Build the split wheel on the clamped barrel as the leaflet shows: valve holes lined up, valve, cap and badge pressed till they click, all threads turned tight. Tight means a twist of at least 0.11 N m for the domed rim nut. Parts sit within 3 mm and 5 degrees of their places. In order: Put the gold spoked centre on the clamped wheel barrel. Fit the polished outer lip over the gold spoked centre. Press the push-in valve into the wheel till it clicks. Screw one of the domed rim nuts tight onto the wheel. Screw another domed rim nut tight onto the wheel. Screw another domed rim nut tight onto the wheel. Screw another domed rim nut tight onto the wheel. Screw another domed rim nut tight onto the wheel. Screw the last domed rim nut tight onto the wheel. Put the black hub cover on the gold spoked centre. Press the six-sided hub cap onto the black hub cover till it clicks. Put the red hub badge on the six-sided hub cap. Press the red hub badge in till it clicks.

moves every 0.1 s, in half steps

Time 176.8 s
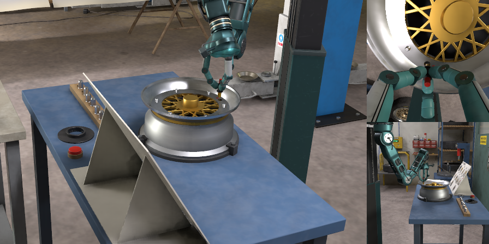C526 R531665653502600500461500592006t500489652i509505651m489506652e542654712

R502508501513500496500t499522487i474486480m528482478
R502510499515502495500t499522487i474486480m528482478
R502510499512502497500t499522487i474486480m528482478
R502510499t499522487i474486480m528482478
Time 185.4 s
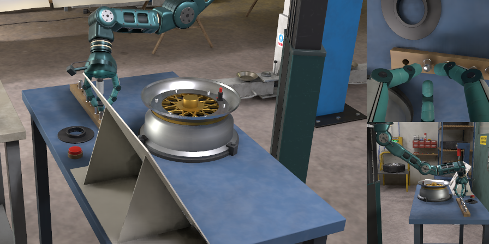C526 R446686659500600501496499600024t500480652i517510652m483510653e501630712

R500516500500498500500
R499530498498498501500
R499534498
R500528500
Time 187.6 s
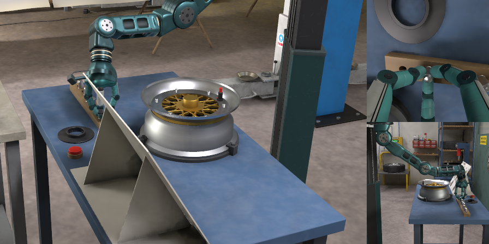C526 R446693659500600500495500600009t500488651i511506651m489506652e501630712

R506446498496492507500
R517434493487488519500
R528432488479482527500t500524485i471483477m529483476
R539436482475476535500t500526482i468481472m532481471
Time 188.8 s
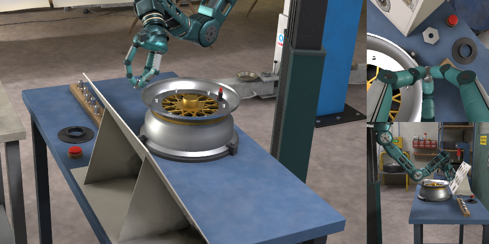C526 R477660638475591466429506570008t500488651i511506651m489506651e518643710

R572490446532456488500t500520488i475485481m526485480
R560498449539462482500t500522486i473484478m528483477
R553506455540468480500t500525483i469482474m531481472
R547516461536474481500t500528480i467480470m534480468
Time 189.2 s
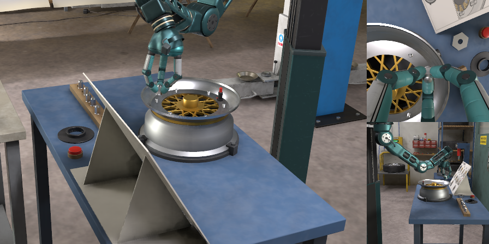C526 R491660628491599485412500548008t500488651i511506651m489506651e516628694

R540526467529478485500i466480469m535479467
R529534479518484491500
R516538491509490495500
R504528499
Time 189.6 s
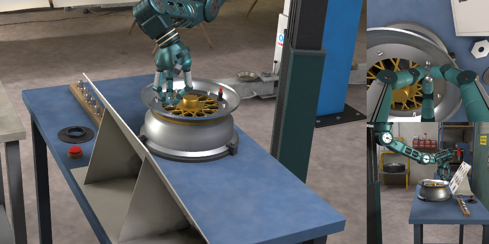C526 R497666624500600500407500536008t500488651i511506651m489506651e516616685

Rt500525483i470482474m531481472
R498502501t500520488i476485481m525484480
Rm525484480
Ri475485481m526484480
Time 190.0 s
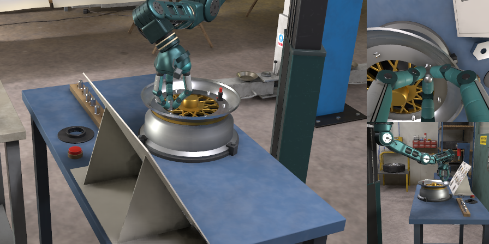C526 R497668624500600500407500536009t500488651i511506651m489506651e516616685

R500502500i475485481m526484480
R500506500
R499508498
R501510498
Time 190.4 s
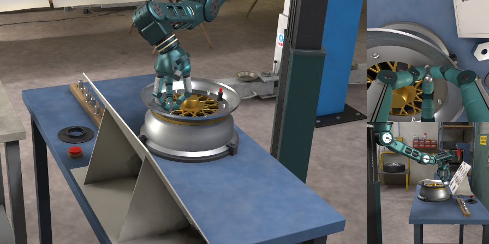C526 R497669623500600500407500536009t500488651i511506651m489506651e516616685

R502508499
R500508500
R500508500
R500512500t500523486i473483478m528483477
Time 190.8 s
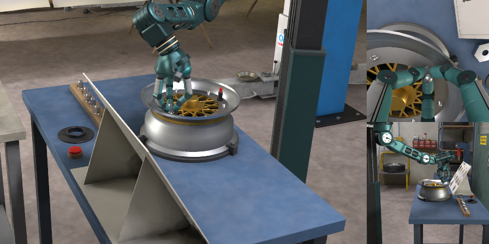C526 R497670623500600500407500536009t500488651i511506651m489506651e516616685

Rt500526483i470482474m531481472
R498500499t500529480i466480469m534479467
R498500501m534479468
Rm534479468
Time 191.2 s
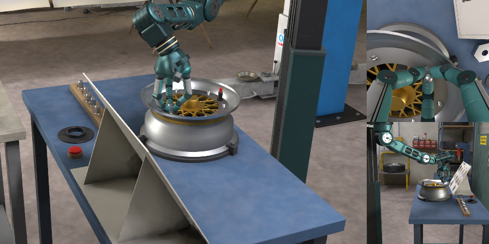C526 R497670623500600500407500536008t500488651i511506651m489506651e516616685

Rm534479468
hold
hold
R501502502t500525483i470481474m531481473
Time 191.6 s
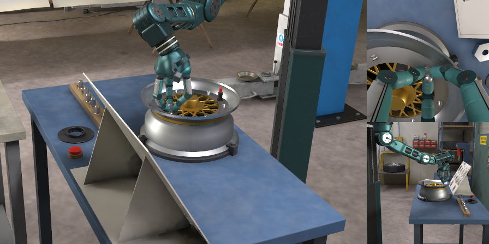C526 R497670623500600500407500536008t500488651i511506651m489506651e516616685

R501502502t500520488i476485482m525484481
R501504502i476485482m525484481
R501502502i476485482m525484481
R499502502i476485482m525484480
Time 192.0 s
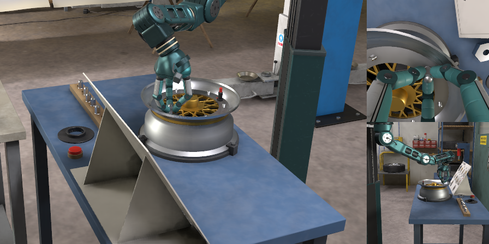C526 R497671624500600500407500536009t500488651i511506651m489506651e517617685

R498500501i476485482m525484480
R498500499i476485482m525484480
R499498496i476484482m525484480
R503498497i476484482m525484480
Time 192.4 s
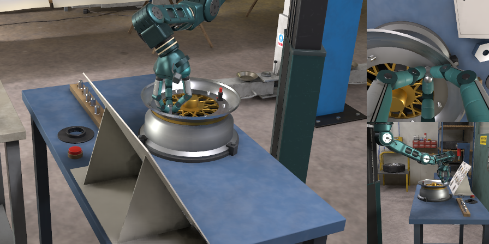C526 R497671623500600500407500536009t500488651i511506651m489506651e516616685

Ri476484482m525484480
R504500501i476484481m525484480
Rt500523485i472482477m529482476
R502500501t500520488i476484481m525484480
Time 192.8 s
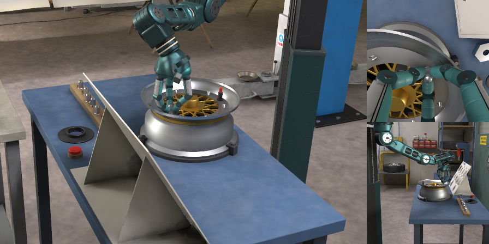C526 R497671623500600500407500536008t500488651i511506651m489506651e517617685

R501500502t500522487i474483480m527483478
Rt500525484i471482475m530481474
R500500500t500524485i472482477m529481475
Rt500520488i476484482m525484480
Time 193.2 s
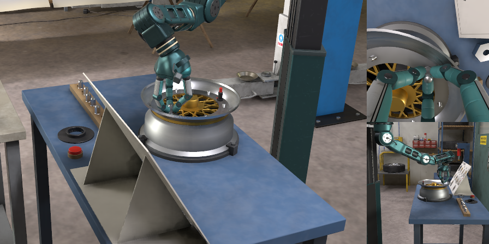C526 R497671624500600500407500536008t500488651i511506651m489506651e517617685

Ri476484482m525484480
Ri476484482m525483480
Ri476484481m525483480
Ri476484481m525483480
R500504500i476484482m525483480
R500506500i476484482m525483480
Ri476484482m525483480
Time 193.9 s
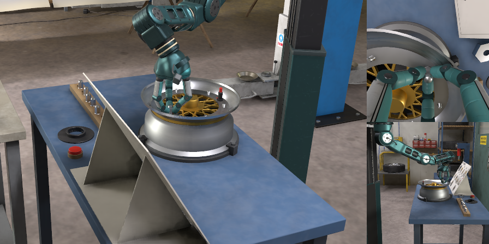C526 R497671624500600500407500536009t500488651i511506651m489506651e516617685

R502502499t500522486i474483479m527482478
Rt500521487i475484480m526483479
Rt500522486i474483479m527482478
R502502499500508500500t500526483i469480474m531480472
R500502500500544500500t500529480i467479469m534478467
R500502500500586500500i467479469m534478467
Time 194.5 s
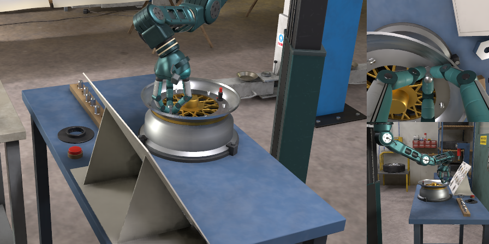C526 R497671624500600500412500547008t500488651i511506651m489506651e517620687

R500502500500612500500i467479469m534478467
R500502500500622500500i467479470m534478468
R500502500500624500500i467479470m534478468
R501502502498622501500t500525484i471481475m530481474
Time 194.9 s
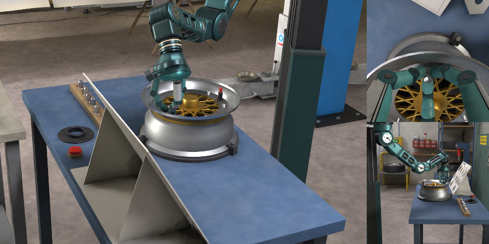C526 R497671624500600501475499597008t500488651i511506651m489506651e525634694

R500492500498584501500t500511494i486491491m514491491
R500482500498534501500t500499500i500500501m500500501
R500480500500470500500t500499500i501500500m499500500
R501480502501416502500t500499499i501500499m499501499
